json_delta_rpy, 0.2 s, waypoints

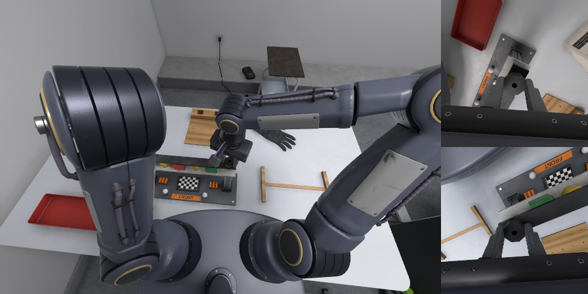R 308 -29 273, 0 0 -100, 43 90 0, 32. L 341 320 272, 0 0 -100, 96 27 0, 32. Base. Head 0 58. Camera 41 0 788, 53 0 -85, 0 -100 0

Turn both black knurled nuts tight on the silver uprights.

{"right": {"position": {"x": 0.1, "y": -0.5, "z": -1.3}, "rotation": {"roll": -0.1, "pitch": 0.1, "yaw": -47.3}, "grip": 0.18}, "left": {"position": {"x": -0.2, "y": 0.6, "z": 0.0}, "rotation": {"roll": -0.2, "pitch": 0.0, "yaw": -47.1}, "grip": 0.18}, "base": {"forward": -0.8, "left": -0.1, "turn_left": 0.0}, "head": {"pan": 0.0, "tilt": -0.1}}
